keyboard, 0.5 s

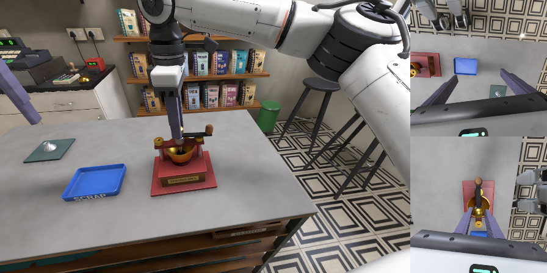R -74 250 346, 0 100 0, 1 0 -100, 37. L -413 170 251, 0 100 0, -94 0 -35, 128. Base. Camera 434, 0 63 78, 100 0 0

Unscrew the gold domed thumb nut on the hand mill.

R> e63
